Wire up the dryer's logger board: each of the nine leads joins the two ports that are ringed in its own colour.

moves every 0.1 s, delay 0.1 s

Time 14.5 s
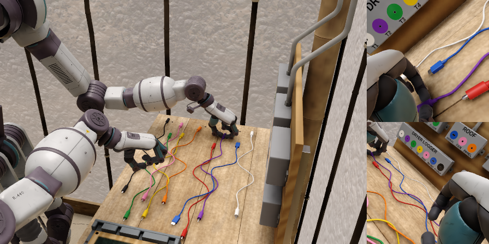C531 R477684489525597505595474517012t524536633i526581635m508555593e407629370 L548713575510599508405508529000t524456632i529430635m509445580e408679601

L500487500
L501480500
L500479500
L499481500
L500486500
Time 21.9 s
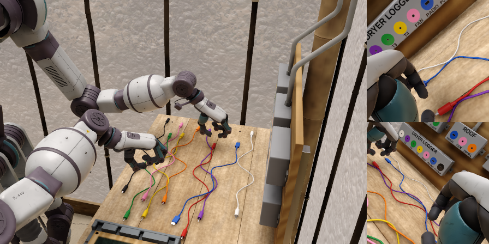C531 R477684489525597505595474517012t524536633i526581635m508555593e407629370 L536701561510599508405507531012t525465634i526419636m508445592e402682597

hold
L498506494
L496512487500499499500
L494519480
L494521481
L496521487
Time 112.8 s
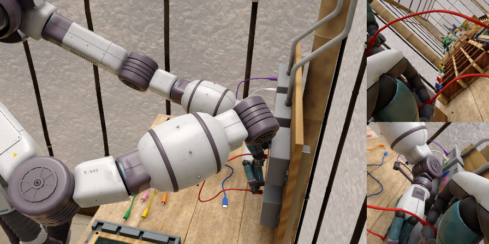C531 R557648454527596509522485596000t528545634i527570636m509556579e437619388 L557683457513579440525556579000t526456634i527430636m509444579e464630556

hold
hold
R503500498499500494500t499520488i505479485m500500499
R500501499498500488500t498516491i504482488
R499499499498500490500t497514493i504484490
Rt497512494i503486491
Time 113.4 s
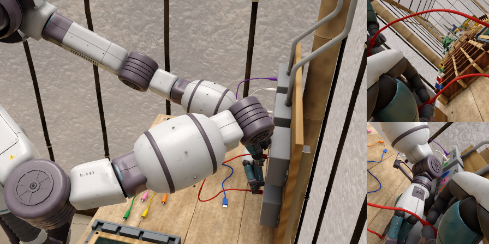C531 R557648454536593507521485597000t527544634i527570636m509556578e433621385 L557683457513579440525556579000t526456634i527430636m509444579e464630556

R502497500500500499500t497511494i503487491
Ri503488492
Rt497510495
Rt497510495i502489493
hold
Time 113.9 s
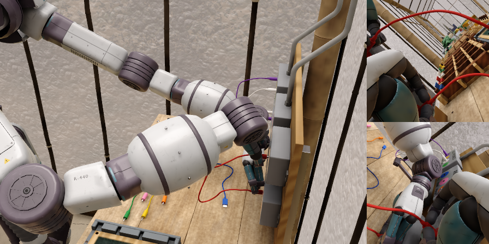C531 R556648454537592507521485597000t526543634i529569636m509556578e433621385 L558683457513579440525556579000t526456634i527430636m509444579e464630556

Rm500500501
R502499500500501500500t499517491i502483489m500500502e500496498 L503499500500500499500t500474484
R502499500500502500500t501525485i504477483 L502499499499499498500
R503498499500502500500i504476483 L502499499499499498500
R504499497t501526485m500500499 L503499498
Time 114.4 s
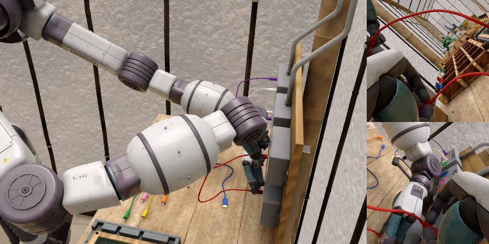C531 R556648454537593506523485596000t525543634i528570636m509556580e433620384 L558683457515578440525556579000t526456634i527430636m509444579e463632558

R505498497 L504498498500500499500
R506497497 L505497498
R507498497 L505498499e504493498
R507499498 L506499500e505490498
R507499498 L507499500e505490495
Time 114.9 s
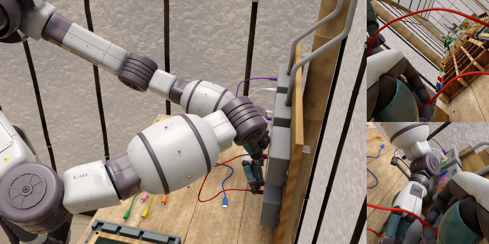C531 R557648454537593506523485596000t526544634i528570636m509556579e433620384 L558683456516578440526556579000t526456634i527430636m509444579e464630558

R508499497 L507499499e504490493
R508500496 Lt502474484i505523484e504491493
Rt502526484i505476484
L507500499
L507500499
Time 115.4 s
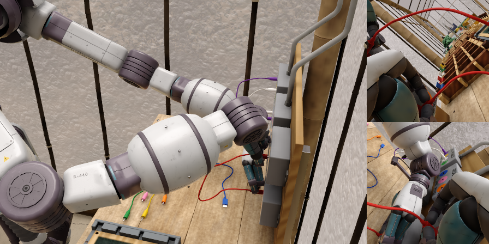C531 R558648453537593506523485596000t527544634i527570636m509556579e433620385 L558683456516578440526556579000t527456634i528430636m509444579e464629557

hold
hold
R502500499t501520489i504481488 L504500499t500480489i503518489
R501500499t500507497i501493497 L501500500t500493497i501507497
R500500500t500499500i500500501 Lt500501500i499500500
Ri500501500 L500500500i499499500
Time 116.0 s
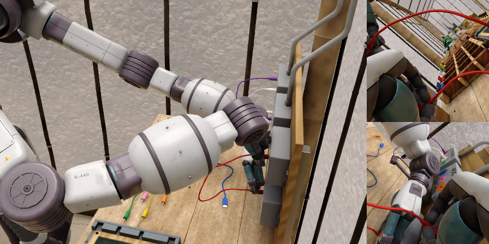C531 R558648453537593506523485596000t526544634i527570637m509556579e433620385 L558683457516578440526556579000t528456634i528430636m509444579e464630559

R497502500t500499500 L499502500500499499500t500501500i500499500
R494503501i500501499 L497503500499498497500t500501500i500499500
R490504502t501497500i500503500 L495504500499497496500t500503500i500497500
R488502502t500494499i499507499m500499504 L494503501499497496500t499505499i499493499m500501504
R491499501t498495499i499506499m500500507 L496500501t498505499i499493499m500502508
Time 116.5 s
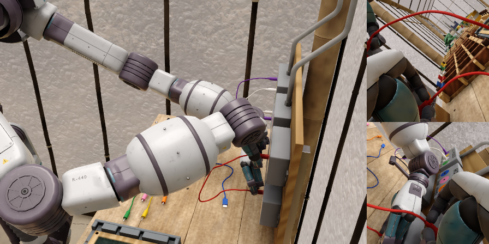C531 R555650454537593506523485596004t527541634i527574637m509556579e430621383 L557684457521577440525555579004t527460634i527427636m509444579e462635566

Rt498499499i500503499m500500507 Lt497501499i499496499m500502509
Ri500499500m500500508 Lt498498500i499500500m500500509
Rt499502500m500499506 L500501499499500500500i500502500
Ri500499500m500499506 Lm500500504
hold
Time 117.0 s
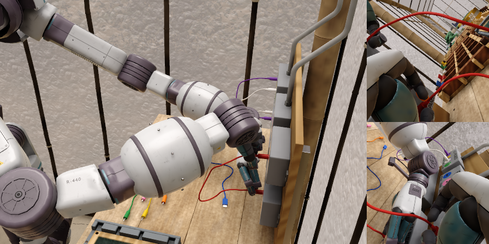C531 R553650454537593506523485596007t524539633i526577636m509555590e430621382 L556685457522576439525556579006t525461633i526423635m509445591e461637567

hold
L500498501
R500498500 L501497501
hold
L501497500
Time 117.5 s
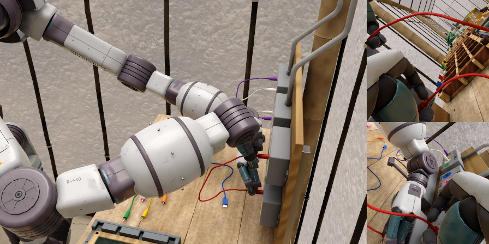C531 R553649454537593506523485596006t524539633i526577636m509554593e430621382 L556684457522576439525556579005t525460633i526423635m509446592e461636567

hold
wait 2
Rt500502500i500497500 Lt499499500i500502500
R500499500t500504500i501494500 Lt500496500i501505500
Rt500504500 Lt500496500
Rt500504500i501494500 Lt500496500i501505500
